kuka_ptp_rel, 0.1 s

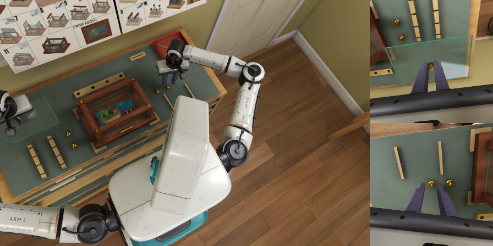R joints 95 48 -100 93 -86 84 -124, 497 -260 75, 0 0 -100, 18 98 0, 33. L joints 115 60 -107 95 -83 87 -141, 508 350 189, 16 1 -99, -8 100 0, 15. Torso joints 384. Base. Camera -20 146 1237, 24 -30 -92, -45 -87 17

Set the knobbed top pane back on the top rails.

L: PTP_REL {A1 0.23, A2 -1.93, A3 0.62, A4 1.67, A5 0.67, A6 0.14, A7 3.56}
L: GRIP(0.1)
